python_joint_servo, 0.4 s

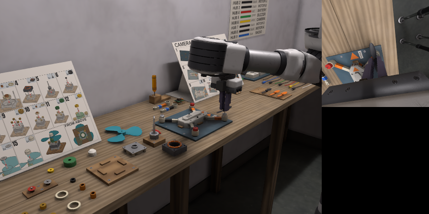R joints -63 99 93 135 86 82 18, 577 -29 66, 0 0 -100, -100 1 0, 11. Torso joints 606. Base. Camera -33 947 504, 65 -67 -36, -71 -70 0
arm.servo_j([-1.093, 1.726, 1.624, 2.365, 1.500, 1.425, 0.317])
arm.gripper.move(0.011)
torso.move(0.606)
base.move(0.000, 0.000, 0.000)

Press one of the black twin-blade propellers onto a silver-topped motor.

arm.servo_j([-1.094, 1.720, 1.629, 2.369, 1.506, 1.418, 0.313])
arm.gripper.move(0.000)
